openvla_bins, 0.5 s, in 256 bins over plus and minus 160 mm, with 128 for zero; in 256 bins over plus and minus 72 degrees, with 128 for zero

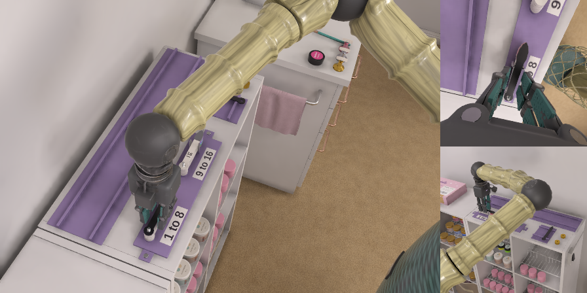R -125 129 909, -8 60 79, 93 33 -15, 24. Camera 862, 9 -60 -79

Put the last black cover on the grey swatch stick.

135 106 120 129 124 122 56
